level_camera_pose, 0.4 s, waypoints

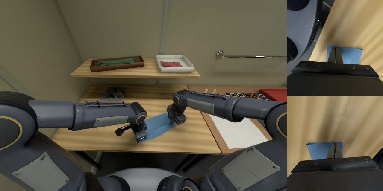R 182 536 332, 0 100 0, 40 0 -92, 2. L -29 536 241, 1 100 0, -40 0 92, 2. Base. Head 0 42. Camera 550, 0 67 74, 100 0 0
R546634333500600500540500408002 L493634310501600500460500592002 B500500500 E500500

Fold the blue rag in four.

R546634333500600500540500408032 L493634310500600500460500592032
